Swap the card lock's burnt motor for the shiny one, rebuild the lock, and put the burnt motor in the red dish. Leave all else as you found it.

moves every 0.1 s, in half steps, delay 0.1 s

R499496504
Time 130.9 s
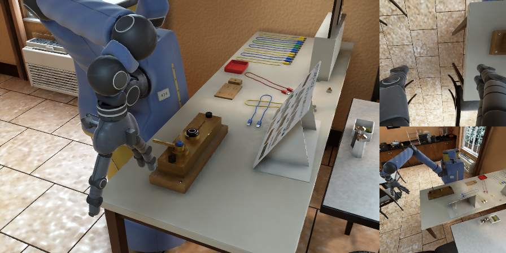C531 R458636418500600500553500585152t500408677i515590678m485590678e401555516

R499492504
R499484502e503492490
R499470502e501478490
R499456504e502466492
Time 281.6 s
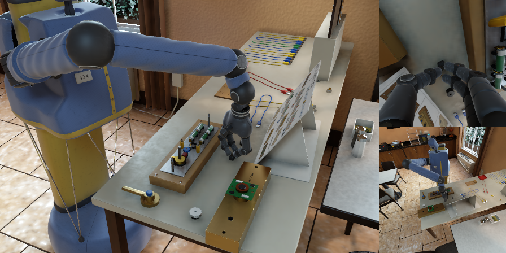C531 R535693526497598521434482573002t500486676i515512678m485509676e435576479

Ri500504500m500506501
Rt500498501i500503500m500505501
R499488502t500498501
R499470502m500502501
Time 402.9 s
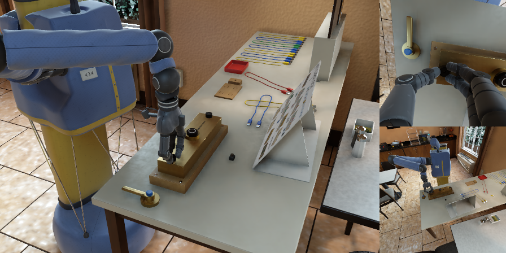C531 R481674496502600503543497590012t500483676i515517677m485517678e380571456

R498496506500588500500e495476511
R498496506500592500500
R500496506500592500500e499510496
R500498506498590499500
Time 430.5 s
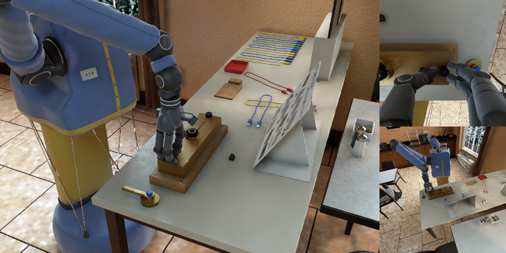C531 R482674497500600500460500408016t500480678i515519679m485520678e385535482

R499498502500492500500t500507497i500495498m500496498
R499498502500508500500t500511496i500494497m500494497
R499498502500528500500t500512496i500493497
R501496502500562500500
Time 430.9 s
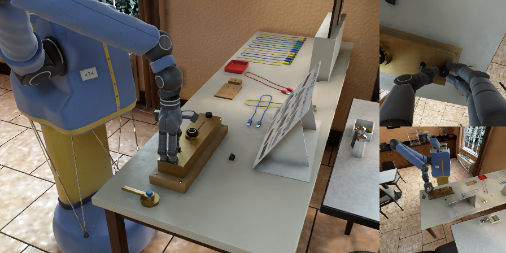C531 R482674497500600500475500403015t500480677i515517678m485519678e385535481

R501496502500586500500t500510496
R500496500500596500500
R500496500498598499500e498524479
R499496502498596499500
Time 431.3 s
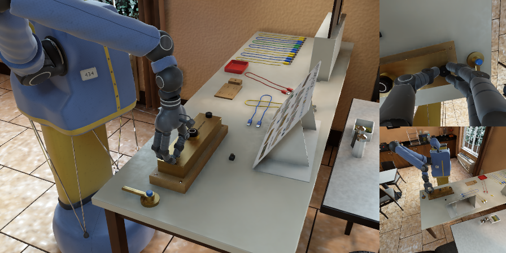C531 R482674497500600500433500425013t500481677i515517678m485518677e384540477

R499496502500596500500
R498496501500596500500e498524480
R498496501498596499500
R499496502498596499500
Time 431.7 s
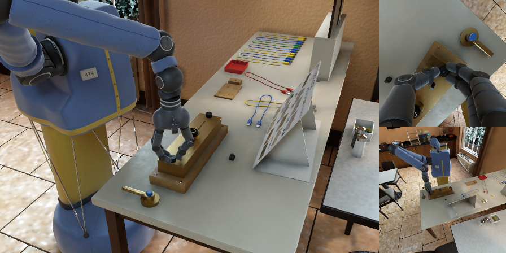C531 R483674497500600500400500498013t500481677i515517678m485518677e383545473

R499496504500598500500e499524483
R497496503500596500500
R497496503500596500500e500522485
R497496503500596500500
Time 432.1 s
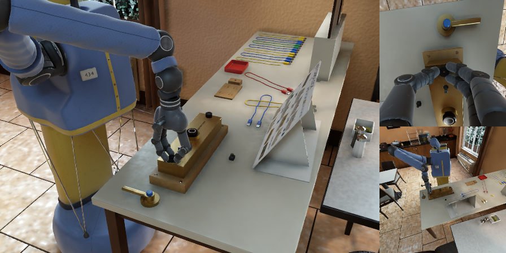C531 R482675496500600500424501565013t500481677i515517678m485517677e383550469

R499496504500596500500
R499496504500596500500e500522485
R498496506500598500500
R498496506500596500500e500520487
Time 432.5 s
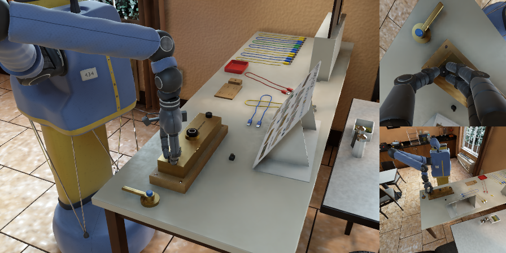C531 R482675496500600500486500599013t500481677i515517678m485517677e382554466

R498496506500596500500
R498496506500596500500
R500496506500596500500e502520488
R500496506500596500500
